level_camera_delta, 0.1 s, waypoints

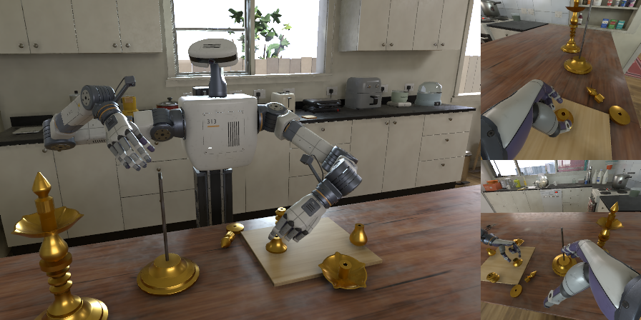R -248 236 862, 63 77 8, 13 0 -99, 96, tips 15 -12 123, 21 106 124, 4 106 125, -13 107 122, -28 104 102. L 93 442 810, -52 79 34, 56 1 83, 25, tips 15 -19 125, 15 -75 125, 6 -44 74, -10 -41 66, -21 -39 60. Base. Camera 505, 0 29 96, 100 2 0

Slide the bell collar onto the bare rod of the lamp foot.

R499500501499500501500t500500500 L501512501501499499499t500500500i500500500m500500500r500500500l500500500 B500499500
